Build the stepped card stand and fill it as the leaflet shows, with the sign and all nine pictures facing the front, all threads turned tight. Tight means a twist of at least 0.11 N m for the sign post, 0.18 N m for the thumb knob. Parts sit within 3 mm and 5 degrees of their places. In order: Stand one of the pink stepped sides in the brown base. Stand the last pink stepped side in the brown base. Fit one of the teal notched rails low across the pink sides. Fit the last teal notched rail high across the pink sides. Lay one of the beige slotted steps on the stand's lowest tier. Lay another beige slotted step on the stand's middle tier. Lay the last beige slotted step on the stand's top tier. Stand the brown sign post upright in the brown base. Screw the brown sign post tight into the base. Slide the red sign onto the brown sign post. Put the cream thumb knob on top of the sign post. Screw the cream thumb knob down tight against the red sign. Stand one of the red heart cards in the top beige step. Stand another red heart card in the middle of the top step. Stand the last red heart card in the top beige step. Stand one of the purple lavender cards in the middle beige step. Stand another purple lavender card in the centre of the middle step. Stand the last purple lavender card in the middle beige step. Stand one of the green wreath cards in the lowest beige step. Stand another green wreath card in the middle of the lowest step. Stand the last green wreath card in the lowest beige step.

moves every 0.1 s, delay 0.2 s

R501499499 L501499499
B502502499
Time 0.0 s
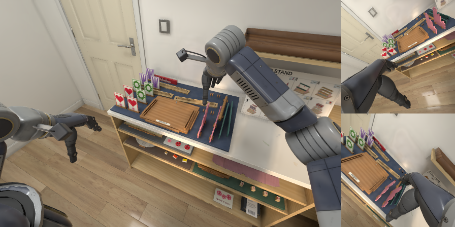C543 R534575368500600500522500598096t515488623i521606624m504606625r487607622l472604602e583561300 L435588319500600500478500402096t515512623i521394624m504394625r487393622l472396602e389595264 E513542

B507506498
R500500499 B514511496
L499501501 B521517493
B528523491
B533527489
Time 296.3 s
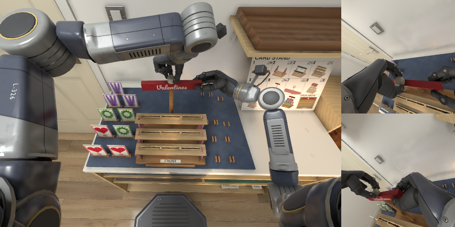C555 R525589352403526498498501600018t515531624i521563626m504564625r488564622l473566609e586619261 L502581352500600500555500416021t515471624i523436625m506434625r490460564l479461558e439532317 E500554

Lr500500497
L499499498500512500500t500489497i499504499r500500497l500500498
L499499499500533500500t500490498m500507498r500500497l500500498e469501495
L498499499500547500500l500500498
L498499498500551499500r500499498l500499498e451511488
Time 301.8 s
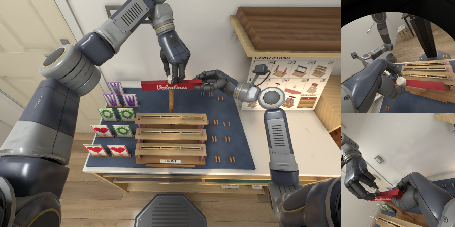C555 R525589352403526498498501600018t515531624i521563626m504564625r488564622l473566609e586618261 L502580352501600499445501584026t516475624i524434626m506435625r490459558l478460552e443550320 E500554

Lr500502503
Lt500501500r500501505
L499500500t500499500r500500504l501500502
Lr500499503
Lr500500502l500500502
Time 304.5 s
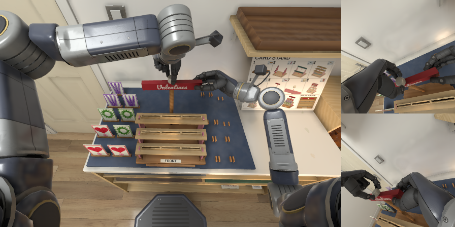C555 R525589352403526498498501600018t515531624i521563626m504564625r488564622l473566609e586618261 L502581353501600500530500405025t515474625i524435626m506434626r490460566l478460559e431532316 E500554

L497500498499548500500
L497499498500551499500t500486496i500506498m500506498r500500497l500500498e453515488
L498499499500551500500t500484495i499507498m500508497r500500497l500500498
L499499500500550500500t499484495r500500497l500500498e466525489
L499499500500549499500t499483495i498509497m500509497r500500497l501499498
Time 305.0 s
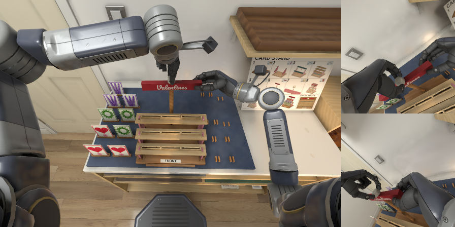C555 R525589352403526498498501600018t515531624i521563626m504564625r488564622l473566609e586619261 L502581352500600499487499401021t517471624i524437625m506435625r490460563l479460556e420535314 E500554

L498499500500548499500t498483495r500500497l501499498
L498499501500547499500
L499499501500547499500t498484495i499508498m500508497r499499498l500500498e508525506
L499499501500548499500
L499499501500550499500t497485496i499507498m500507498l499499499
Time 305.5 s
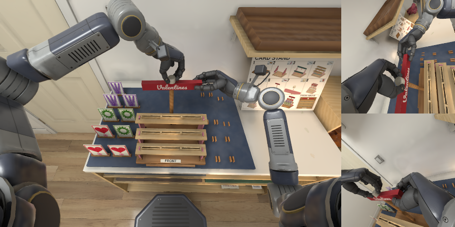C555 R525589353403526498498501600018t515531624i521563626m504564625r488564622l473566609e586619261 L502581352499600500413499451020t517471624i523437625m506435625r491460558l479459553e410551311 E500554

L500499501499552499500t497486496r500499499e538502516
L500499501499552499500t497487497l500499499
L500499501500552500500t498493498i499504499m500504499
L501499500500552500500t500501500i500501500m500501500r500501501l500501500e559484511
L501499499499529499500t500502500i500499500m500499500
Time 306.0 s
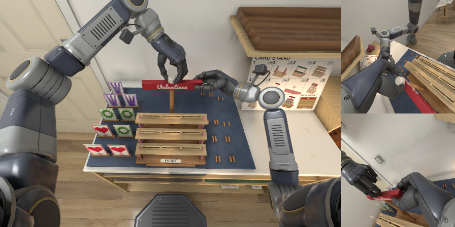C555 R525589353403526498498501600018t515531624i521563626m504564625r488564622l473566609e586618262 L502581352500600500409500541020t517471624i524437625m506435625r490459557l478458551e427555318 E500554

L501499499499487500500t499503500i500498500m500498500e486502497
L499499499500459500500t499503500i500497500m500496500
L497499498500450500500t499505500i500494500m500495500r500500502l501500501e449510487
L498499497500448499500t498504500m500496500r500500504l501502503
L500499497500448499500r500501504l501501505e459498483
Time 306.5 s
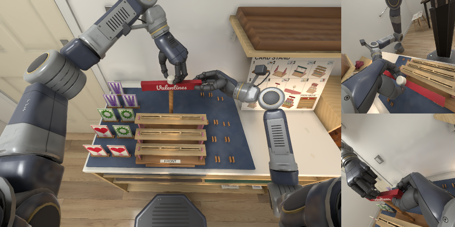C555 R525589352403526498498501600018t515531624i521563626m504564625r488564622l473566609e585618261 L502581352499600500416499554027t517475624i524433626m506432625r490460557l478459551e430553319 E500554

L501499498500449499500r500499504l500501503
L501499498500452499500r500499503l500500502e476482487
L501499498500453499500r500499503l500500502
L500499499500454499500r500500502
L500499499500455500500r500500502l501500502e509477502
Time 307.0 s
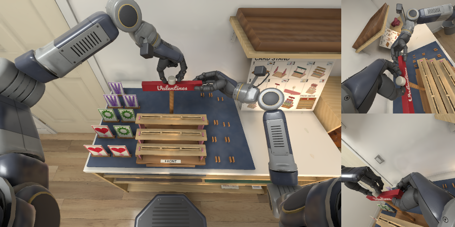C555 R525590352403526498498501600018t515531624i521563626m504564625r488564622l473566609e586619261 L502582352499600500407499462035t515478624i524428626m506428626r490459563l478461556e410550311 E500554

L500500499500453500500
L501499499500449499500t500497501i499505500m500505500l500500502
L501499499500448499500t500496501i499506500l500500501
L500499499500448500500t500495500i500506500m500506500
L500499499499448501500t500494500i500504500m500504500e551488512
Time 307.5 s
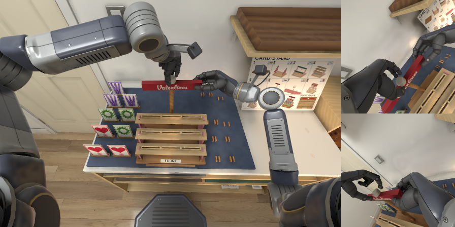C555 R525589352403526498498501600018t515531624i521563626m504564625r488564622l473566609e586618261 L502581352500600500472500404034t515478624i524429626m506429626r490459566l479461559e417536312 E500554

L500499498499452501500t500494499i500502499m500502499
L500499498500470501500t501488497i499505498m500504498r500500497l500500498
L499500498500489501500t502489497i499504499l501500497
Lt502489497m500505498r500500497
Lt502491497r500500497l501499497
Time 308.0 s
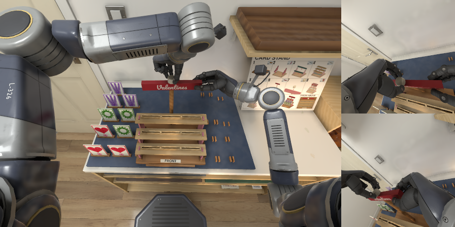C555 R525589352403526498498501600018t515531624i521563626m504564625r488564622l473566609e586619261 L502581352500600501553500415022t514473625i524436625m506435625r490459565l479461559e438532317 E500554

Lt502493498i500503499m500504498
L499500499r500500497l500500498
L499500499499511500500t502491498r500500497l500500498
L499500499499532499500t502490498i499503499m500504499l500500498e469501495
L499500499500547499500t501489497i499504499m500505499r500499497l500499498
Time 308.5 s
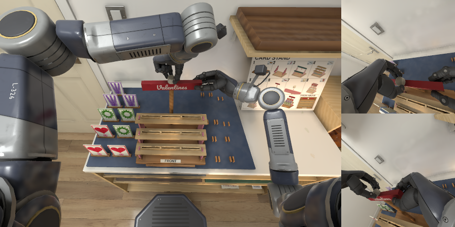C555 R525589352403526498498501600018t515531624i521563626m504564625r488564622l473566609e586619261 L502581352500600500552500415022t515473624i524436625m506435625r490459560l479460554e439532317 E500554

L498499499500551499500t500488497i499505499e451511488
L499500499500551500500t500486496i499506498m500506498r499499498l500499499
L500500499500550500500t500485496i499507498r499499499l500499499
L499500499500549499500e472528491
L499499499500548499500t499485496r500499499
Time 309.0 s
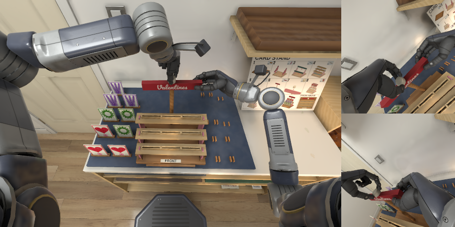C555 R525589352403526498498501600018t515531624i521563626m504564625r488564622l473566609e586619261 L502581352499600499468499405021t516472624i523436625m506436625r490458557l479459552e418536313 E500554

L499499499500547499500
L499500500500546499500t499486496
L500500500500547499500t499487496i499506498e515522509
L500500499499549500500m500505498
L500500499499551500500t498488497
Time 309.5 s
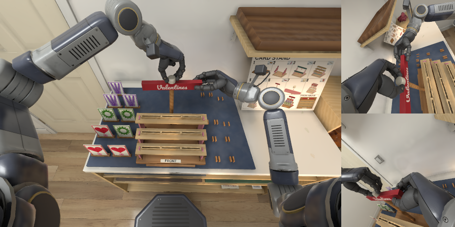C555 R525589352403526498498501600018t515531624i521563626m504564625r488564622l473566609e586618261 L502581352500600500406500467021t516472624i523436625m506436625r490457556l478458551e411552311 E500554

L500500499499552500500e543499517
L500499499500552500500t498491498i499505499m500504499
L500499499500552500500t499497499i500502499m500502499
L500500499499548501500t500501500i500499500m500499500e557479509
L500499498499530501500t500503500i500498500m500498500
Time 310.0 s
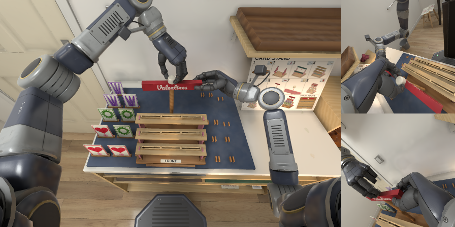C555 R525589352403526498498501600018t515531624i521563626m504564625r488564622l473566609e586619261 L502581353501600501419500559021t516471624i524435625m506435625r490457556l478458551e429555319 E500554

Lt500503500i500497500m500497500
L499499497500502501500t500504500i500497500m500496500
L498499498t499504500i500496500m500495500r500500503l500500503
Lr500501504l500501503
L500500498500497500500r500502507l501502506
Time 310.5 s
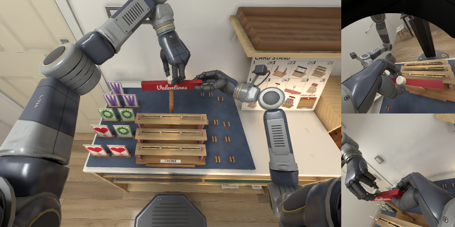C555 R525589352403526498498501600018t515531624i521563626m504564625r488564622l473566609e586618261 L502581352500600500445500584030t516476624i524430625m506431625r490457556l478458551e444549320 E500554

L500500498500478500500t499501500r500501504l500501503
L498500499500459500500r500500503l500500503
L497499498500450500500r500500502l500500502e447512489
L498499498500448499500r500500502
L499499498500448499500r500500502e456503484
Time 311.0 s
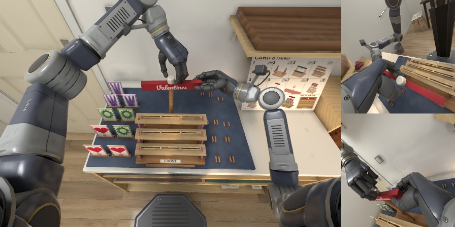C555 R525589352403526498498501600018t515531624i521563626m504564625r488564622l473566609e586619261 L502581352499600500416499555035t515478624i524428625m506428625r490459563l478460557e434553319 E500554

L500499498500448499500l501500501
L501499498500450499500r500501501e472485486
L501499498500453499500l500501501
L500499499500454500500
L500499499500455500500
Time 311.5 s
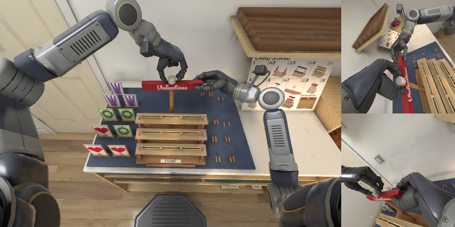C555 R525589352403526498498501600018t515531624i521563626m504564625r488564622l473566609e586618261 L502581352499600499408499462035t515478624i524428625m506428625r490460566l479460559e411551311 E500554

L500499498500454500500e512479504
L500499498500451500500
L500500499500448500500t500496500i500504500m500505500
L501499499500448500500
L501499499500448500500t500496500i500504500m500505500e548484512
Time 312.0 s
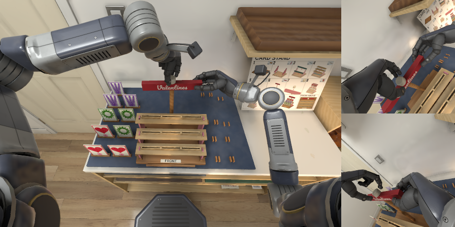C555 R525589352403526498498501600018t515531624i521563626m504564625r488564622l473566609e586619261 L502581352500600499472499404035t515478624i524428625m506428625r490460566l478461560e415538311 E500554

L500500499500448501500t500497500i500504500m500505500
L499499498500460501500t500497500i500504500m500504500
L499499498500481501500t500501500i500502500m500501500
L499500498499506501500t501489498i499504499m500505498r500500499l501500499
L499501498499532500500t503476493i498509497m499511495r500500497l501500497e471501495
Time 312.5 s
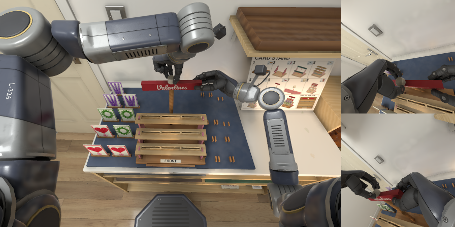C555 R525589352403526498498501600018t515531624i521563626m504564625r488564622l473566609e585619261 L502581352500600501553500415024t515474624i524435625m506435626r490460566l478461560e437532317 E500554

L498500498499547499500t503470489i498512496m499514494
L498500499500551500500t501477492i499510497m500512495r500500497l501500497e451513489
L499499500501540500500t500475491i499513496m500514495r500500497
L499499500501519499500t499476492i499512497m500513495r500500497l501499498
Lt499478493i498510497r500500497l500500498
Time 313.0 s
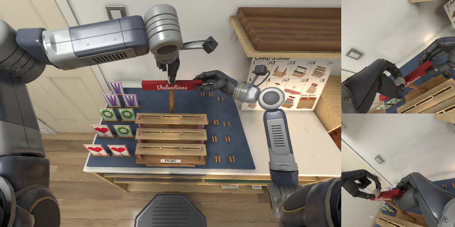C555 R525589352403526498498501600018t515531624i521563626m504564625r488564622l473566609e586619261 L502581352499600500489500401020t517471624i524437625m506436625r490460562l479461556e423534314 E500554

Lt498481493i498508497m499510496l500500498
Lt498484495i499506498m499508497r500499497l500500498
L499500499499511500500t497491497i500503499m500505498l500499498
L499500499499531500500t497490497e479515493
L498500499500544500500t498487497i499504499m500507498r499499499l500499499
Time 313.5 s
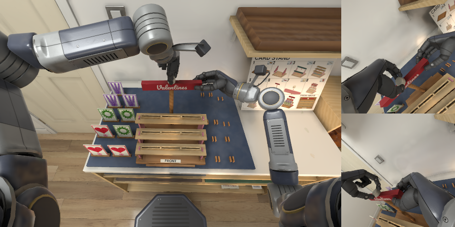C555 R525589352403526498498501600018t515531624i521563626m504564625r488564622l473566609e586619261 L502581352500600500477500403020t516472624i524437625m506436625r490460558l479461553e418537313 E500554

L498499499500547500500t499483495i499506498m500509497l500499499
L499499500500541499500t499482495i499507498r500499499
L499500500501524499500m500510496r500498499l500499499e496516499
Lt498483495
hold
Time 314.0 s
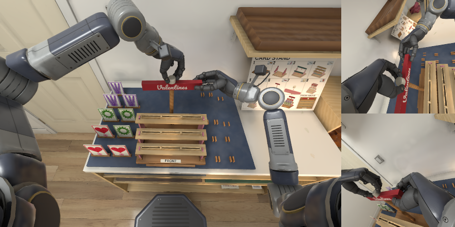C555 R525589352403526498498501600018t515531624i521563626m504564625r488564622l473566609e586619261 L502581352500600500418500443020t516472624i524437625m506436625r490458556l478459551e410549310 E500554

Lt498485495i498506498m500509496
L499500500499505500500
L499500500499523500500
L499500500500540500500
L499500500500548500500t498482495i499507498e525513513
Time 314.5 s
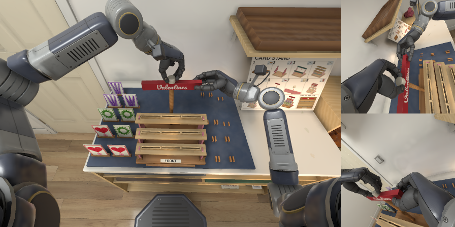C555 R525589353403526498498501600018t515531624i521563626m504564625r488564622l473566609e586619261 L502581352500600500412500453020t516472624i523437625m507436625r490457556l478458551e409550311 E500554

L499499500500547500500t498481494m499510496
L500499500500530500500i499508498
L500499500500511500500
hold
Lt497483494
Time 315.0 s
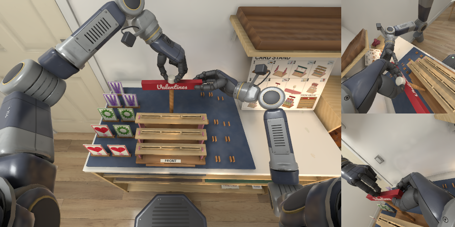C555 R525589353403526498498501600018t515531624i521563626m504564625r488564622l473566609e586618261 L502581352500600500402500520020t516471624i524437625m506436625r490457556l478458551e420556316 E500554

L500500500500504500500
L500500500500522500500t497484495m500510496e520495507
L500500500500541501500
L500500500500550501500
L500499500500548500500e554481508
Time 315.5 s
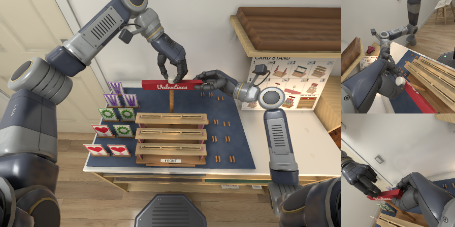C555 R525589353403526498498501600018t515531624i521563626m504564625r488564622l473566609e586619262 L502581352500600500409500542020t516471624i524437625m506436625r490457556l478458551e425555317 E500554

L500499499500530500500
L500499499
hold
hold
Lt498488497i499505498m499507497
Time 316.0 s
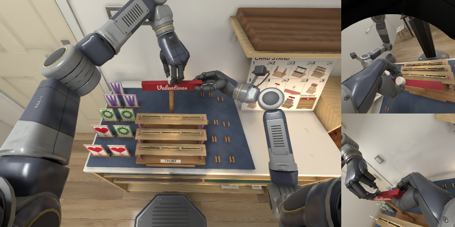C555 R525590352403526498498501600018t515531624i521563626m504564625r488564622l473566609e586619261 L501582352501600500445501584020t515471624i524437625m507436625r490457556l478458551e444550321 E500554

Lt499496499i500502499m500503499
Lt500501500i500499500m500499500
Lt500502500i500498500m500498500
Lt500503500i500497500m500497500
Lt500504500i500496500m500497500
Lt500504500i499494500m500495500r500502504l500501504
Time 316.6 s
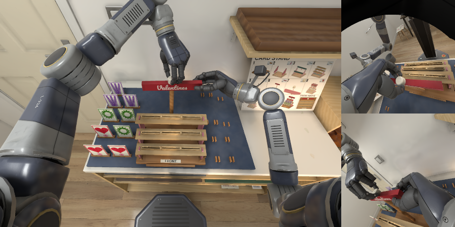C555 R525590352403526498498501600018t515531624i521563626m504564625r488564622l473566609e586619261 L502581352500600500445501584025t515473624i524434625m507433625r490457556l478458551e444550321 E500554

Lt500503500r500501504l500501503
Lr500502507l501502505
Ll500500503
Lt500501501r500500503l500499503
Lr500500502l500500502
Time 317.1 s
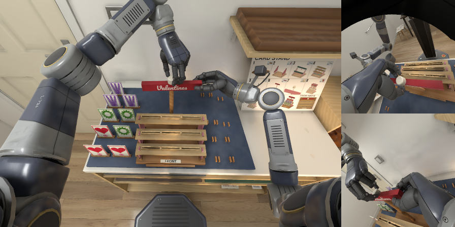C555 R525590352403526498498501600018t515531624i521563626m504564625r488564622l473566609e586619261 L502581352500600500445500584035t515478624i523428625m507428625r490459562l478460555e444550321 E500554

L499500498500497500500r500500502
L499500499500479500500
L499500499500459500500r500500501l501500501e454513494
L498499498500450500500
L498499498500448500500l500500501
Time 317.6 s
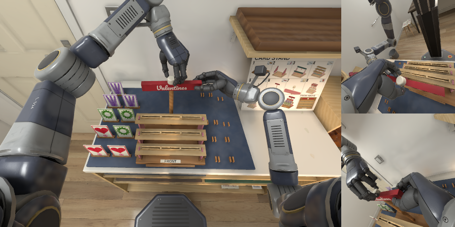C555 R525590352403526498498501600018t515531624i521563626m504564625r488564622l473566609e585619261 L502582352500600500428500569036t515479625i523428625m507428625r490460565l478460558e439551320 E500554

L499498498500448499500l500501501e456503484
L500499498501449499500
L500499498501450500500e470485485
L501499498500452499500
L500499499500454499500e490471492
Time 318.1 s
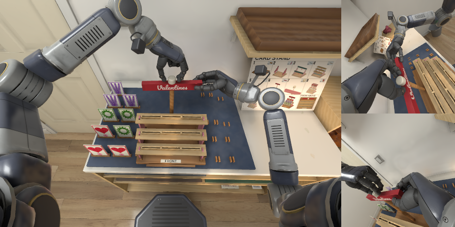C555 R525589352403526498498501600018t515531624i521563626m504564625r488564622l473566609e586619261 L502581352499600500402499479036t515479625i523428625m507428625r490460566l479461559e414554313 E500554

L500500499500455500500
L500500498500454500500e514481505
L501499498500451499500
L501499499500449499500t500494500i500507501m500505500
L501499499500448500500i500510501
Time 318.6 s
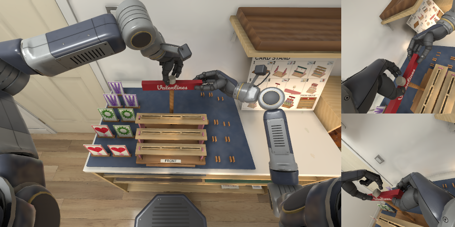C555 R525589352403526498498501600018t515531624i521563626m504564625r488564622l473566609e586618261 L502581352500600499454499411036t515479625i523428625m507428625r490460566l479461559e412540310 E500554

L500499499500448501500t500494500i500505500m500505500e551484513
L500499499500448501500t500498500i500504499m500505500
L500499498500459501500t501494498i500504498m500502499e541496507
L499500498499480501500t502486496i499508498m500504498r500500498l500500498
L498500499499507500500t502479493i499511497m499508496r500500497l501500497
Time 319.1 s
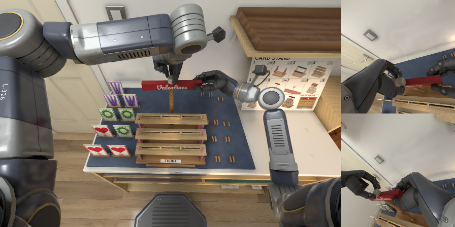C555 R525589352403526498498501600018t515531624i521563626m504564625r488564622l473566609e586618261 L502581353501600501546500411024t515474625i524436625m507434626r490460566l479461559e434532317 E500554

L498500499499532500500t502483495i499509498r500500497e469501495
L498500498500547500500t502485496i499508498m500506498r500500497l501499497
L498500498500551500500t502483495m500506498r500500497e452512489
L498499499500540500500t501482495i498509497m500507498r500500497l500500498
L499499500500520499500r500500497l500500498
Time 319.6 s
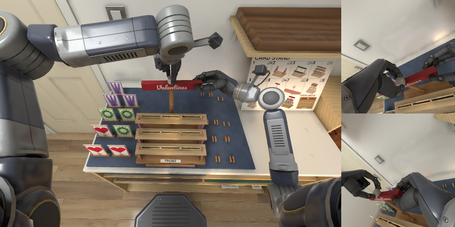C555 R525589352403526498498501600018t515531624i521563626m504564625r488564622l473566609e586619261 L502581352500600500506500400020t516472624i524438625m506435624r490460562l479460555e428533315 E500554

Lt499483495m500506498l500500498
Lt498484495m500505498r500499498l500499498
Lt498485496i499508498m500504498r500499498
L499500499500511500500t498487496i499507498l500499499
L498500499500531500500m500503498r499499499l500499499e480515493
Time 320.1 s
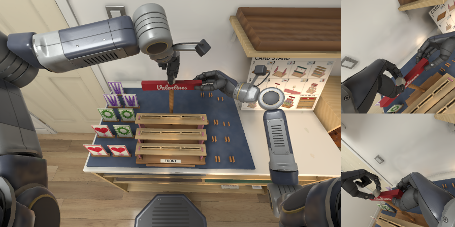C555 R525589352403526498498501600018t515530624i521563625m504564625r488564622l473566609e586619261 L502581352500600500479500402020t516472624i524438625m506436625r490459558l479460552e418536313 E500554

L498500499500544500500t499488497
Rt500499500i500501500 L498500499500547500500t499487497m500504499r500499499
L499499500500542499500t498485495i499509497m500505498r500498499
L499499500500524499500
Lt495486495
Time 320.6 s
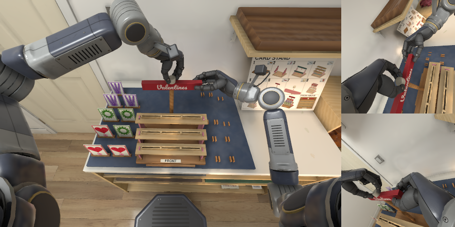C555 R525589352403526498498501600019t515530624i521563625m504564625r488564622l473566609e586618261 L502581352500600499424499435020t518471624i524437625m506435624r490458556l478458551e410546310 E500554

Lt494485495i498509497
L499499500501501500500t494483495i498510497m500506498
hold
Lt493482495
Lt495489497i499507498m500504499
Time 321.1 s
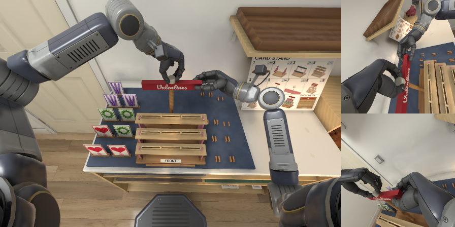C555 R525589352403526498498501600019t515529624i521564626m504564625r488564622l473566609e586618261 L502581352500600500416500445020t519471624i524438625m506436624r490457556l478458551e409550310 E500554

Lt499497499i500502499m500501499
Lt500501500i500499500m500499500
Lt500502500i500498500m500498500
Lt499503500i500497500m500496500
Lt498505500i500493500m500494500r500501501l500500501
Lt497505500i499492500r500502503l501502503
Lt497503500i499495500m500497501r500501503l501502505
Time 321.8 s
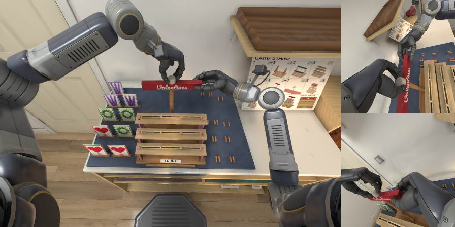C555 R525589352403526498498501600019t515529624i521564626m504564625r488564622l473566609e586618261 L502581352500600500416500446025t519474624i525435625m506433624r490457556l478458551e410550310 E500554

Lr500501506l500501503
Lr500501505l500500502
Lt499500500r500500504l500500502
Lr500500502
L500500499500494500500r500500502l500500502e499492499
